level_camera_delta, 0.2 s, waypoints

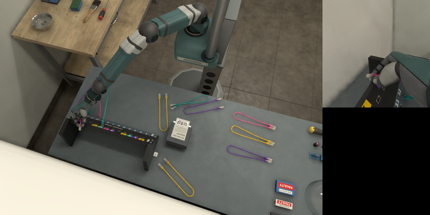R -485 1093 358, -7 66 -75, -99 1 10, 1, tips 16 36 124, 16 58 126, 6 45 62. Base. Camera 2090, -5 93 38, 100 5 0

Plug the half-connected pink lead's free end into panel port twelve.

R500501500492504500499t500515495i503485495m500500501 B500500500
